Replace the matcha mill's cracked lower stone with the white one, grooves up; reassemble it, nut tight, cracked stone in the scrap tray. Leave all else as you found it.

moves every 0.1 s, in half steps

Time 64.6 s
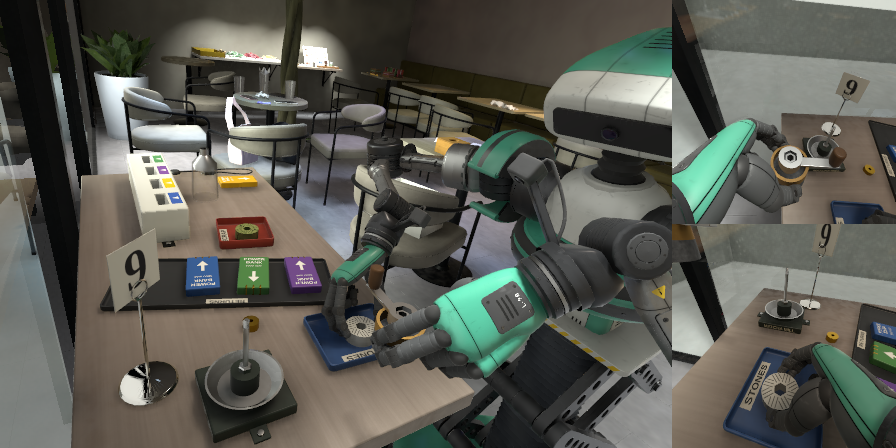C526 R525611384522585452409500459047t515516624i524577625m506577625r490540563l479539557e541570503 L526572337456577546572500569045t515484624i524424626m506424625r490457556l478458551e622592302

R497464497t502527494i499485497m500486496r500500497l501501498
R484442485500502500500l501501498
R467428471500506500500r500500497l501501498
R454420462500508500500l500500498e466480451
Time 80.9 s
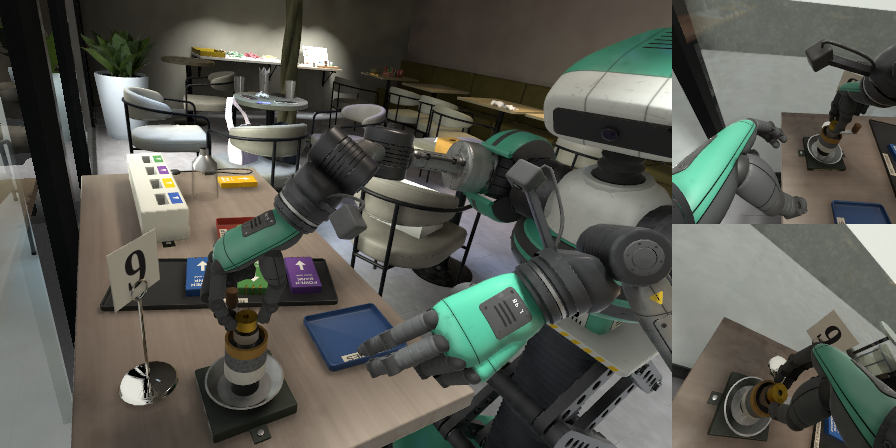C526 R482583349500600501403500474024t515523625i524563626m507562626r490543556l478542551e529549437 L526573337456577546572500569078t515500624i524406625m507407625r490460566l479461560e623592302

R493504499t500494499i500508499m500510499r500499502l500499501
R493504496i500507500r500498506l501498505
R494502486500494500500t500499499r500499504l500498504
R494500472500486500500t500501500m499501500r500499503l501498504
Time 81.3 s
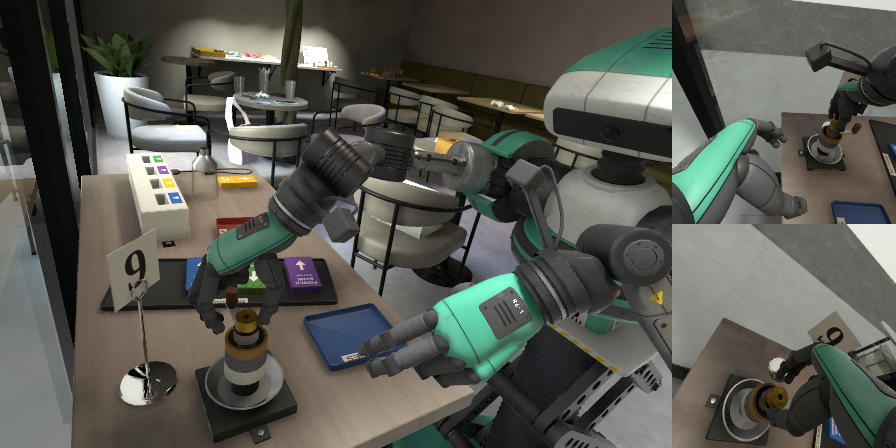C526 R481584348500600501404500473039t514517624i524570625m507572625r490541560l478540555e530549435 L526573337456577546572500569078t515500624i524406625m507407625r490460566l479461560e623592302

R485498469499486499500t501503500r500498503l501498503
R473498477t501505500r500498504l501499503
R462500494499498501500t501508500
R461500512t499509500r500500502
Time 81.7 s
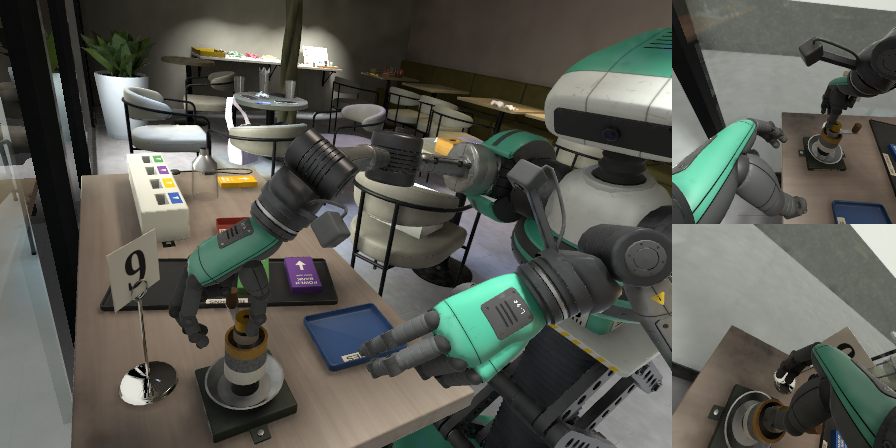C526 R477584342501600500406501466040t518516625i524571626m506571625r490539564l479538558e532549429 L526573337456577546572500569078t515500624i524406625m507407625r490460566l479461560e623592302

R472498532t497508499r500501501l500501501
R488500544t493505499r500501501
R511500541t492499500r500501501l500501501
R529500530t493494501
